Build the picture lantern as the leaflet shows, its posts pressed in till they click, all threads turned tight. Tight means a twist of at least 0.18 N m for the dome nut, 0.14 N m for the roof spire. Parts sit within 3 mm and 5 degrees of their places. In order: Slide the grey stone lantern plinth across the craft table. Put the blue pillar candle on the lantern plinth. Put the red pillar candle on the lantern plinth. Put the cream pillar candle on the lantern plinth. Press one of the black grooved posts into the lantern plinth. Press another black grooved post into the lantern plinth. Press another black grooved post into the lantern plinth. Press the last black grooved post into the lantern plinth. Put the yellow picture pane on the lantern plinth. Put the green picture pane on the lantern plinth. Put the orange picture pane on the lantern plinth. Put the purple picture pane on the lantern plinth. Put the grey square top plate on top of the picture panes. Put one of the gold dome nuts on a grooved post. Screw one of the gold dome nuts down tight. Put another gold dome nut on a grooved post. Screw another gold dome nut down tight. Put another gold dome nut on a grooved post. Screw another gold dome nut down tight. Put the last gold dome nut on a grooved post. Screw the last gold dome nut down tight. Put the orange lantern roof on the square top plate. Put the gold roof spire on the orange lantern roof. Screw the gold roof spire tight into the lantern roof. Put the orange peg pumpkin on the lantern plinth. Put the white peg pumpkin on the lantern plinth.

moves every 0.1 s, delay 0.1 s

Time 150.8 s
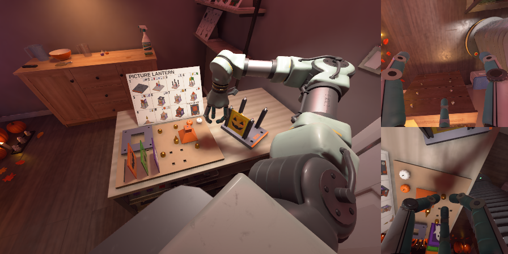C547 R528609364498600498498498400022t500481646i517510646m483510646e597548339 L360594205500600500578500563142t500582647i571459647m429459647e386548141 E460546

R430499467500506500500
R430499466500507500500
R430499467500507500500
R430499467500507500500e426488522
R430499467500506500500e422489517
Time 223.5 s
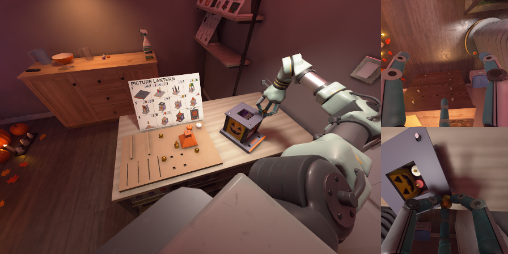C547 R600617387495600506597506478019t500485646i516512646m485510646e617566316 L359594205500600500577500563142t500582647i571459647m429459647e386548141 E460546

R500500499
R499502499
R499504499
R499505499t499512494m515494493
R500506498t499512494
R500506499t499512494i483489490
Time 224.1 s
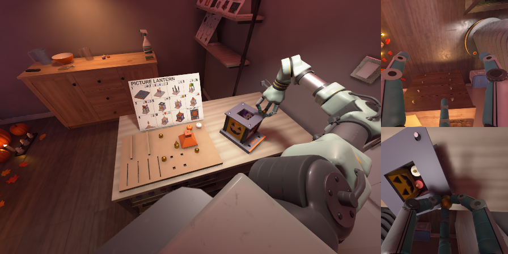C547 R600618388495600506597506478019t500485646i516512646m485510646e617567316 L359594205500600500577500563142t500582647i571459647m429459647e386548141 E460546

R500498499t499511495i483489491m513496495
Rt499511495
Rt499511495m515495494
Rt499511495m515495493
Rt499511495
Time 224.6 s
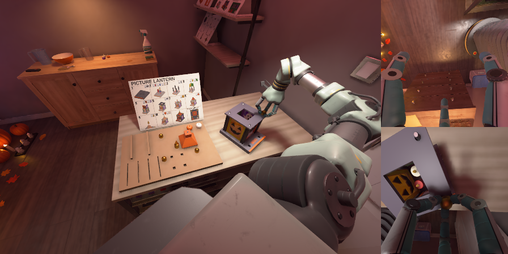C547 R600619388496600506597506478019t500486646i516512646m485510646e617566316 L359594205500600500577500563142t500582647i571459647m429459647e386548141 E460546

Rt498511494
Rt499507496i489492494m510496495
Rt500502499i497498499m502499499
Rt500499500i501500500m499500500
Rt500498500i502501500m498501500
R501499498t500497500i503502500m497502500
Rt500493500i504502500m496503500
Rt500491500i507502500m493504500
Ri504500500m495502500
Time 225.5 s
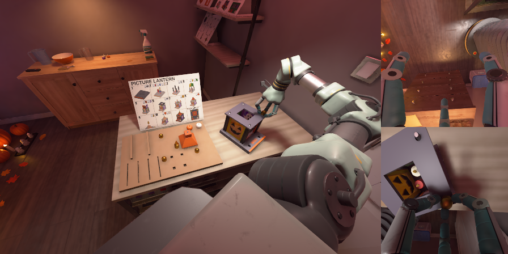C547 R600618387495600506597506478027t500481646i520514646m482512646e618566316 L359594205500600500577500563142t500582647i571459647m429459647e386548141 E460546

Rt500495500i501499500
hold
R500498500499500499500i499499500
R501498501496500497500
R502498502494500495500t500505500i496497500m504497500
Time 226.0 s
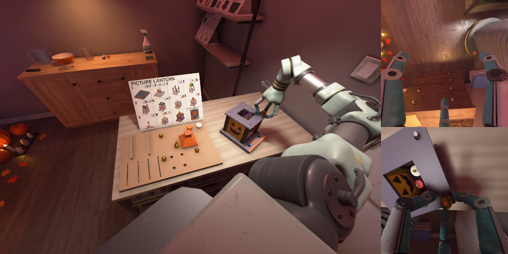C547 R600618387496600505597505478038t500473646i523514646m477514646e618566316 L359594205500600500577500563142t500582647i571459647m429459647e386548141 E460546

R502498501494500495500t500511500i490494500m509494500
hold
Rt500502500i496498499m503498499
Rt500505498i492495496m508496496
Rt500509495i486492492m514492492
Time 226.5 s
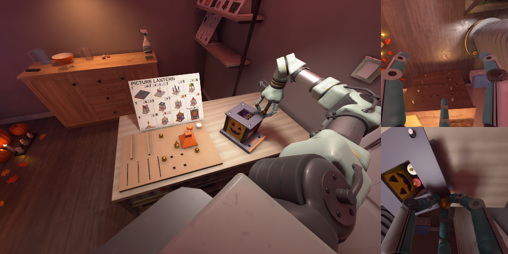C547 R601618388500600499597499478023t500481647i517510647m483510647e615563319 L359594205500600500577500563142t500582647i571459647m429459647e386548141 E460546

Rt500512494i485491491m515492492
hold
Ri486492492
Rt500510495
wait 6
R501496499500523500500
R501496499500546500500e498504502
R500496499500567500500
R500498498501575500500
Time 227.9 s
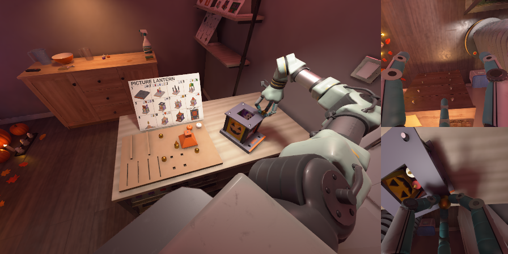C547 R601618388500600499592499462019t500482645i515509646m484508645e615563320 L359594205500600500577500563142t500582647i571459647m429459647e386548141 E460546

R500499498500577500500
R501499498500578500500
R501498499500578500500
R500498499500578500500
R500498499500578500500
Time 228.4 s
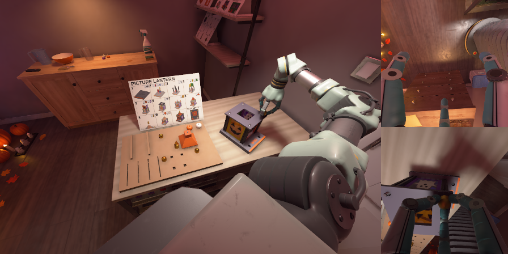C547 R601618388499600499516500401019t500482645i515509646m484508645e615565319 L359595205500600500577500563142t500582647i571459647m429459647e386548141 E460546

R500498498500578500500
R500498498500578500500
R500499498500578500500
R500499499500578500500
R501499499500578500500e500498501
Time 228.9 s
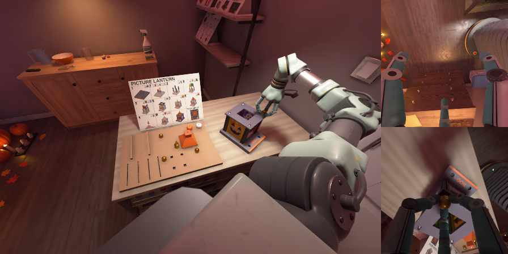C547 R601618388499600500423500436019t500482645i515509646m484508645e615566319 L359595205500600500577500563142t500582647i571459647m429459647e386548141 E460546

R500498499500578500500
R500498499500578500500
R500498499500578500500
R500498499500579500500
R501499499500579500500e500497500
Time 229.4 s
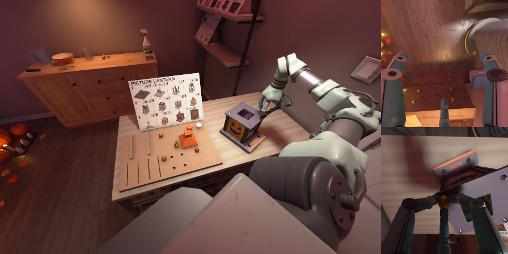C547 R601618388500600501406500534019t500482645i515509646m484508645e615566319 L359594205500600500577500563142t500582647i571459647m429459647e386548141 E460546

R501499499500579500500
R500499499500578500500
R500498499500570500500t500508497i490493495m511495495
R500498498500532500500t500503499i496498499m504498499
R500498498500486500500t500499500i501500500m499500500
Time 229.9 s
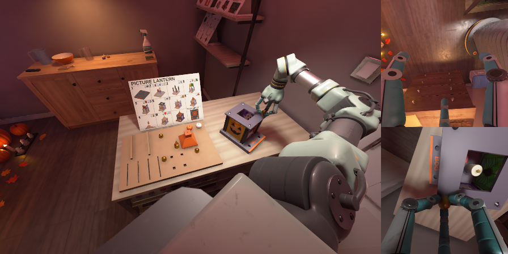C547 R601618388501600500481500598019t500482645i515509646m484508645e615565319 L359595205500600500577500563142t500582647i571459647m429459647e386548141 E460546

R500498498500449500500t500498500i501501500m498501500e501496499
R500498499500430500500t500497499i502501499m498501499
R500498499500424500500
R500498499500422500500t500499500m499501500e500495501
R500499499500422500500
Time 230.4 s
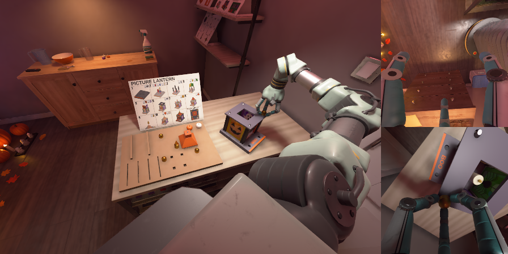C547 R601618388500600500438500578026t500479645i518510646m482510645e616564319 L359594205500600500577500563142t500582647i571459647m429459647e386548141 E460546

R500499499500421500500
R500499499500421500500t500499501i502501501
R501499499500421500500t500498501m499501501e500495500
R501498499500422500500i502502501
R501498499500422500500t500498500
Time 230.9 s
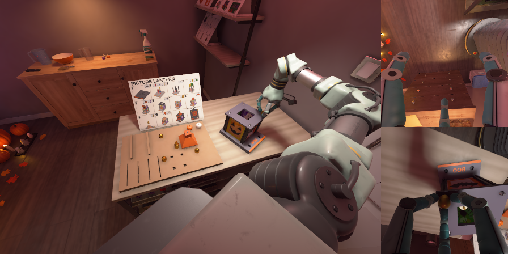C547 R601618388500600500401500485028t500478646i519511646m481510646e616561319 L359594205500600500577500563142t500582647i571459647m429459647e386548141 E460546

R500498499500422500500t500499500i501501500m499501500e499497501
R500499499500422500500
R500499499500422500500
R500499499500421500500
R500498499500421500500e499497501
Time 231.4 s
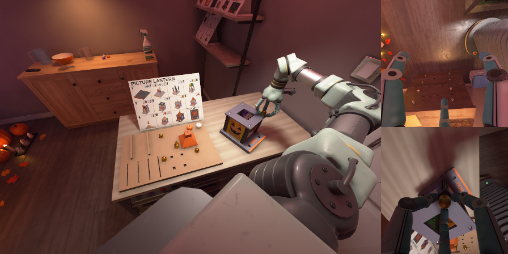C547 R601618388500600500462500407031t500476646i521512646m480512646e616560319 L359595205500600500577500563142t500582647i571459647m429459647e386548141 E460546

R500498499500421500500
R500498499500422500500
R500499499500422500500
R500499499500422500500
R500499498500421500500e499497501
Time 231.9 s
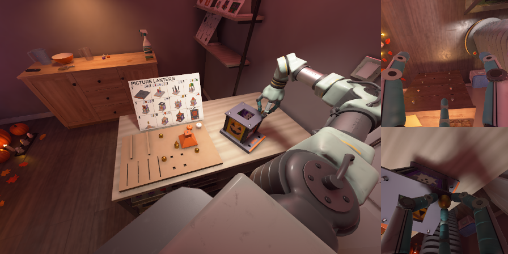C547 R601618388500600499561499421031t500476646i521512646m479512646e616558319 L359594205500600500577500563142t500582647i571459647m429459647e386548141 E460546

R501498498500421500500
R501498499500421500500t500504500i497498500m503498500
R501498499500422500500i496498500m504498500e499498501
R500499499500426500500t500504500i496498500
R500499499500445500500t500504500i496497500m504498500
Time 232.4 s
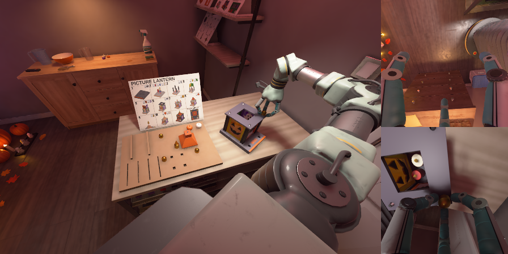C547 R601618388501600500599499514027t500479646i519511647m481511646e616557319 L359594205500600500577500563142t500582647i571459647m429459647e386548141 E460546

Rt500499500i496497500m504498500
R501499499500486500500t500501499i498498499m502499499
Rt500507497i492495495m508495496
Rt500513495i486492492m513493493
Rt500513494i484490491m515492491
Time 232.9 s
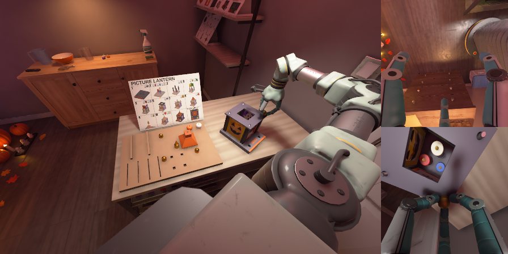C547 R601618388501600500581499559022t500480646i516510647m484509646e616556319 L359594205500600500577500563142t500582647i571459647m429459647e386548141 E460546

R500497498500504500500i486490492
R500497498500524500500t500510496i489491494m512493494
R500497498500546500500t500508497i491492495m509495496e498503501
R500497499500565500500
R499498499500574500500m508494495
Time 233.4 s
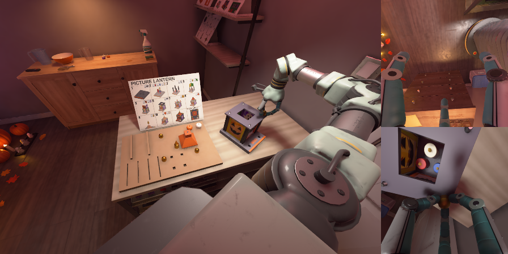C547 R601618388501600500593500536020t500481646i516508646m486509646e616556319 L359594205500600500577500563142t500582647i571459647m429459647e386548141 E460546

R499498499500577500500t500509496i489494494m508493495
R499498499500578500500t500511495i487493493m510492494e499504501 Le498501501
R500498499500578500500t500512494i485492492m511491493
R500498499500578500500m512490492
R500498499500579500500
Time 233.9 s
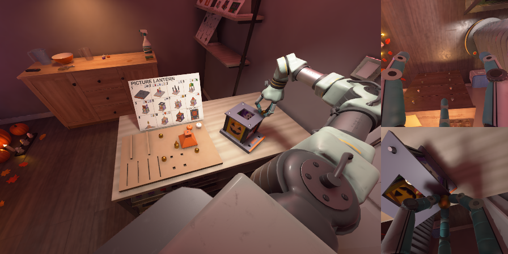C547 R601618388500600499579500439019t500482646i515509646m485509646e616558319 L359594205500600500577500563142t500582647i571459647m429459647e386548141 E460546

R500498499500579500500e499505499
R500498499500579500500
R500498499500578500500
R500498499500578500500
R500498499500578499500e499504500
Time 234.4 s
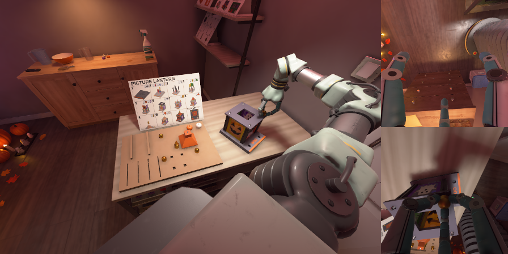C547 R601619388499600499487499401019t500482646i515509646m486509646e616559319 L359594205500600500578500563142t500582647i571459647m429459647e386548141 E460546

R500498499500578499500
R500498499500579500500
R500498498500579500500e499506501
R501498498500579500500
R501498498500578500500
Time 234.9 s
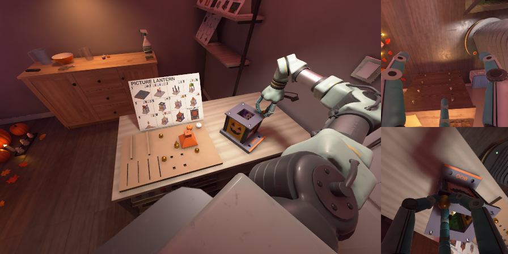C547 R601619388499600500408500462019t500482646i515509646m486509646e616561319 L359594205500600500577500563142t500582647i571459647m429459647e386548141 E460546

R501498498500578500500
R500498498500578500500i486491492m511489493e499506500
R500498498500579500500
R500498498500579500500
R500498498500571500500t500509496i489493494m509492495
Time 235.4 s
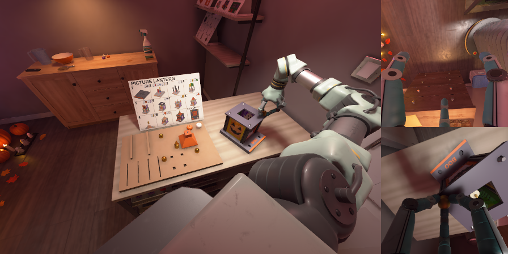C547 R601619388500600500420500560019t500482646i515509646m485509646e616563318 L359594205500600500577500563142t500582647i571459647m429459647e386548141 E460546

R500498498500532500500t500503499i496497499m503497499e499503500
R500498498500487500500t500499500i501500500m500501500
R500498498500449500500t500498500i502501500m498501500
R501498498500430500500t500497500i503501500m498502500
R500498499500423500500e500495500
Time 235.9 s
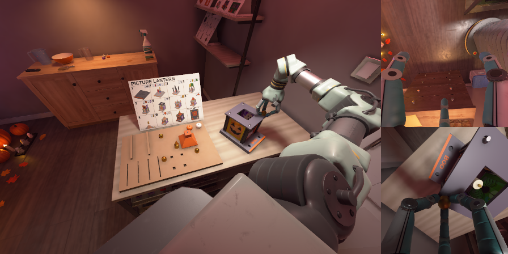C547 R601619388500600500429500571024t500480646i517511646m483510646e616564319 L359594205500600500577500563142t500582647i571459647m429459647e386548141 E460546

R500498499500422500500i502501500
R500499500500422500500m500500499
R500498499500422500500m499500499
R500498499500421500500t500499500i501501500m498501500e499496501
R500498499501421500500i502501500
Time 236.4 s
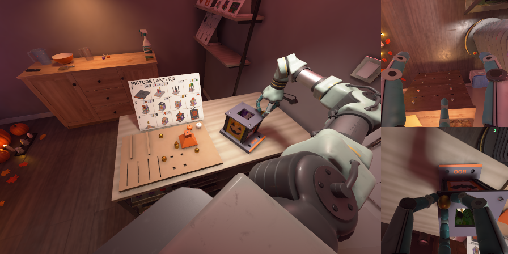C547 R601618388500600500403500475028t500478646i519511646m481511646e616561319 L359594205500600500577500563142t500582647i571459647m429459647e386548141 E460546

R500498499501421500500t500498500
R501499499500422500500
R501499499500422500500e499495502
R500499499500422500500m499500500
R500499499500422500500
